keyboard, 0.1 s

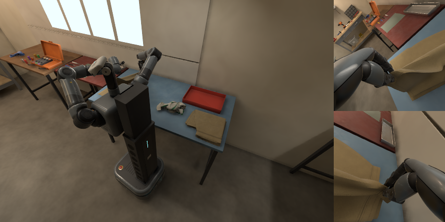R -272 845 1513, 2 100 -3, -64 3 77, 0, tips 17 32 123, 24 48 124, 6 47 125, -13 48 121. L -473 734 1147, 3 100 -1, 84 -3 -55, 0, tips 16 -41 124, 25 -58 125, 6 -58 125, -13 -53 121. Base. Camera 965, 1 70 71, 100 -1 0

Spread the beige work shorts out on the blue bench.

R> a3 f2 w2 k1 q1 l1 L> a10 f6 w5 x1
